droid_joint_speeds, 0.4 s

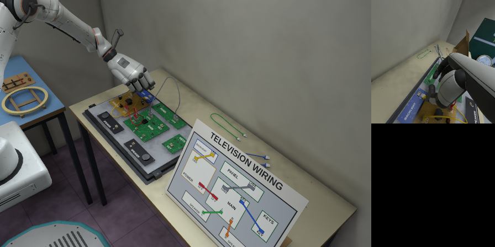R joints -31 47 89 141 -72 -4, 709 167 118, 36 -6 -93, 16 -98 13, 10, tips 25 44 154, 25 89 156, 9 62 105, -14 57 93, -30 55 85. Torso joints 585. Base. Camera 105 -854 967, 47 58 -67, 78 -63 0

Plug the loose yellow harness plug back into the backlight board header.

[0.01, 0.41, -0.66, 0.73, -0.47, 0.43, 0.92, 0.000, 0.000, 0.000, 0.000, 0.000, 0.000, 0.000, 0.000, 0.000, 0.000, 0.000, 0.000, 0.000, 0.000, 0.000, 0.000, 0.000, 0.000, 0.000]
